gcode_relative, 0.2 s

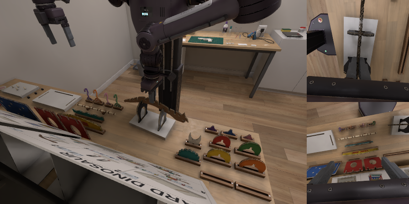R 412 -303 425, 0 0 -100, 0 100 0, 110. L 344 78 177, 0 -4 -100, 100 -7 0, 6. Base. Camera 798 323 586, -68 -36 -64, -43 90 -5

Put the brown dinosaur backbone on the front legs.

T1 G91 G1 X0.1 Y-0.3 Z-0.1
T2 G91 G1 X0.9 Y-2.9 Z2.5 A1.2 B-0.1 C0.0 S0.0
